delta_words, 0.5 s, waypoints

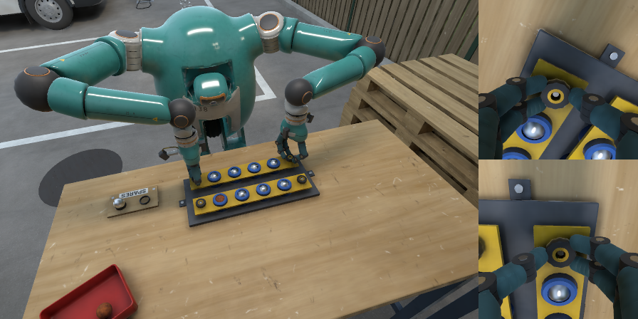R -164 587 530, -1 100 0, -32 0 95, 19, tips 0 -18 144, 12 19 146, -12 18 146. L 137 588 606, 0 100 0, 62 0 -78, 19, tips 0 18 144, 12 -18 146, -12 -19 146. Base. Camera 1493, -4 70 71, 100 5 0

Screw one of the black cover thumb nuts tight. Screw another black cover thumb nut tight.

R left 3 away 1 tipnear 1 cw 68 close 15t500520491i500483494m500485495 L left 2 cw 68 close 15t500478490i500519493m500517494 B500500500
